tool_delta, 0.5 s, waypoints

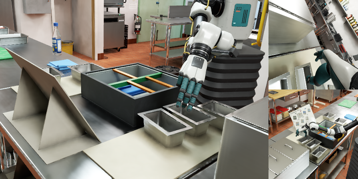R 188 324 789, -20 98 5, -25 0 -97, 74, tips 15 12 124, 22 111 122, 4 91 125, -13 113 120, -19 34 62. Base. Camera 1395, 2 35 94, 100 -4 0

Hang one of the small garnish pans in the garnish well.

R457475551498514436501t500500500i500502499l500500500 B500500500
